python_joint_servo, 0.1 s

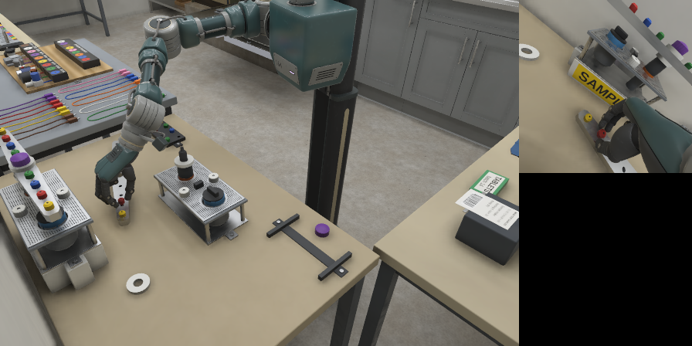R joints 87 6 -104 74 52 -58 71, 645 135 836, 5 0 -100, 97 22 5, 18, tips 15 30 125, 23 63 125, 6 63 125, -10 40 64, -22 39 58. Torso joints 625. Base. Camera 666 937 1458, -36 -71 -60, -89 46 -1
arm.servo_j([1.526, 0.109, -1.810, 1.295, 0.914, -1.005, 1.244])
arm.gripper.move(0.018)
arm.move_thumb(0.015, 0.030, 0.125)
arm.move_index(0.023, 0.063, 0.125)
arm.move_middle(0.006, 0.063, 0.125)
arm.move_ring(-0.010, 0.040, 0.064)
arm.move_little(-0.022, 0.039, 0.058)
torso.move(0.625)
base.move(0.000, 0.000, 0.000)

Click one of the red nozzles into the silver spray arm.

arm.servo_j([1.530, 0.109, -1.806, 1.295, 0.920, -1.009, 1.238])
arm.move_thumb(0.015, 0.031, 0.125)
arm.move_ring(-0.010, 0.040, 0.065)
arm.move_little(-0.021, 0.039, 0.059)
